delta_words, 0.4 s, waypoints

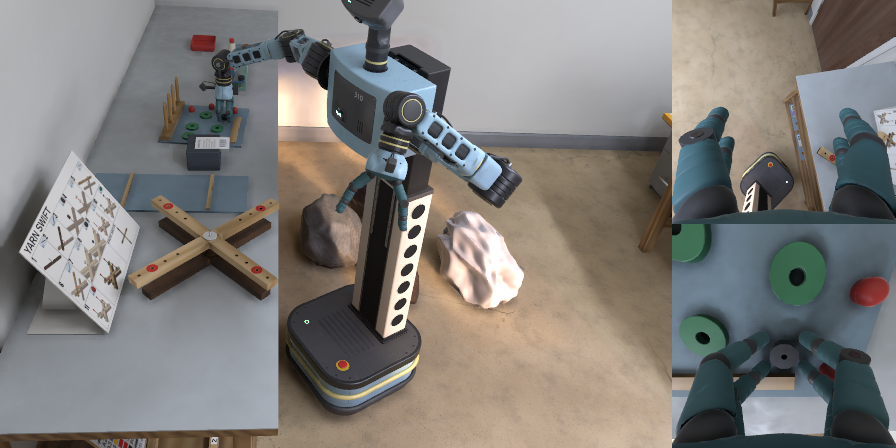R -338 1171 2139, 0 100 0, -1 0 100, 30, tips 19 -23 131, 19 23 131, -19 23 131, -19 -23 131. L 131 759 1014, -21 88 -43, -98 -16 15, 112, tips 19 66 131, 19 -66 131, -19 -66 131, -19 66 131. Base. Camera 1196, 5 61 79, 100 -7 0

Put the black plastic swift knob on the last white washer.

R down 1 tipaway 0 close 12t500506500i500494500m500495500r500506500 L right 0 tipaway 0 B500500500
